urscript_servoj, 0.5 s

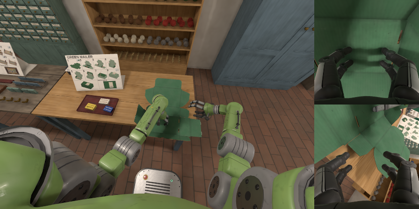R joints 24 6 57 14 84 -99 -72, 586 -205 82, 31 74 -60, 24 55 80, 80, tips 19 -48 147, 18 48 147, -18 48 147, -18 -47 147. L joints -21 -3 45 50 37 -113 -32, 491 36 18, 0 0 -100, 1 100 0, 69, tips 18 43 146, 18 -43 147, -18 -43 147, -18 43 147. Torso joints 752. Base. Camera 102 7 808, 56 7 -82, 12 -99 0
servoj([0.4210, 0.0961, 0.9882, 0.2361, 1.4656, -1.7264, -1.2525]) # right
rq_move(94) # right
set_thumb([0.019, -0.048, 0.147]) # right
set_index([0.018, 0.048, 0.147]) # right
set_middle([-0.018, 0.048, 0.147]) # right
set_ring([-0.018, -0.047, 0.147]) # right
servoj([-0.3737, -0.0442, 0.7865, 0.8751, 0.6460, -1.9694, -0.5647]) # left
rq_move(115) # left
set_thumb([0.018, 0.043, 0.146]) # left
set_index([0.018, -0.043, 0.147]) # left
set_middle([-0.018, -0.043, 0.147]) # left
set_ring([-0.018, 0.043, 0.147]) # left
set_torso([0.752])
set_base([0.000, 0.000, 0.0000])

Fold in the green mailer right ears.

servoj([0.3789, 0.2483, 0.8058, 0.2066, 1.4443, -1.6427, -1.3150]) # right
rq_move(93) # right
set_thumb([0.019, -0.047, 0.147]) # right
set_ring([-0.018, -0.048, 0.147]) # right
servoj([-0.3727, -0.0322, 0.7696, 0.8614, 0.6412, -1.9570, -0.5718]) # left
rq_move(108) # left
set_index([0.018, -0.045, 0.148]) # left
set_middle([-0.018, -0.045, 0.148]) # left
set_ring([-0.018, 0.042, 0.147]) # left
set_base([0.000, 0.000, -0.0001])
